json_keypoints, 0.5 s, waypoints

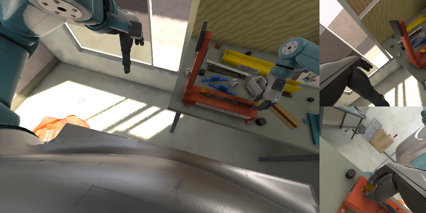R 456 -348 885, 0 1 -100, -99 15 0, 17, tips 15 29 124, 24 60 125, 6 61 125. L 387 158 1107, 0 0 -100, -100 0 0, 96, tips 15 12 123, 21 -106 124, 4 -106 125. Base. Camera 121 14 1361, 42 10 -90, 24 -97 0
{"right": {"points": [455.6, -348.7, 1005.2, 473.8, -350.8, 885.1, 437.3, -345.3, 885.2], "thumb": [14.7, 28.6, 124.3], "index": [24.1, 60.4, 125.4], "middle": [5.9, 60.7, 125.4]}, "left": {"points": [387.2, 157.8, 1227.1, 329.2, 157.8, 1107.1, 445.2, 157.8, 1107.1], "thumb": [15.2, 12.0, 123.1], "index": [21.2, -105.7, 124.2], "middle": [4.1, -106.2, 125.3]}, "base": [0.0, 0.0, 0.000]}

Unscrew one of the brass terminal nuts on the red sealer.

{"right": {"points": [455.8, -348.8, 1004.9, 475.7, -355.5, 884.9, 436.0, -341.2, 884.9], "thumb": [14.9, 25.3, 124.7], "index": [24.1, 62.7, 125.6], "middle": [6.0, 63.0, 125.6]}, "left": {"points": [387.2, 158.0, 1226.7, 329.3, 157.8, 1106.6, 445.3, 157.9, 1106.7]}, "base": [0.1, -0.7, 0.000]}
